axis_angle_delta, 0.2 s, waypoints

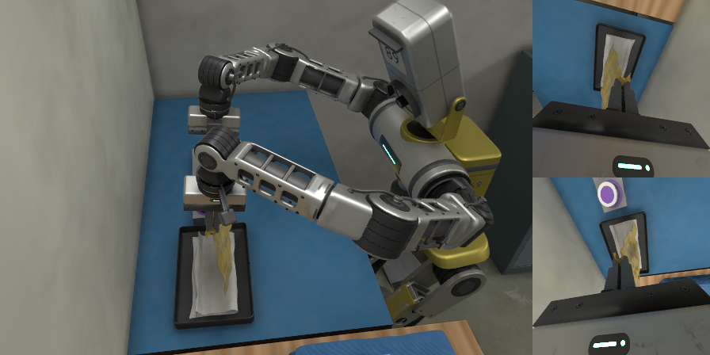R 521 -64 1060, 12 9 -99, -99 9 -11, 2. L 542 149 1060, 10 -12 -99, 99 -9 12, 2. Base. Camera 555 768 1724, -14 -74 -66, -98 19 0

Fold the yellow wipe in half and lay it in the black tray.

right position: 6.8 0.7 0.0; rotation: -0.09 -1.00 -0.01 8.5; gripper: 0.3
left position: 6.8 0.7 -0.5; rotation: -0.04 -1.00 0.01 8.5; gripper: 0.3
base: 0.0 0.0 0.0
